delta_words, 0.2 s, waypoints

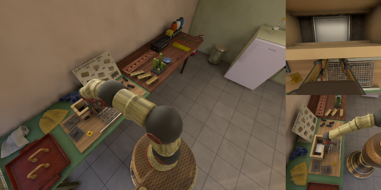R -395 888 463, -4 100 4, 65 0 76, 35. Base. Camera 940, 0 82 58, 100 0 0

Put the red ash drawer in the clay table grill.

R right 4 up 7 near 1 tipaway 0 B500500500
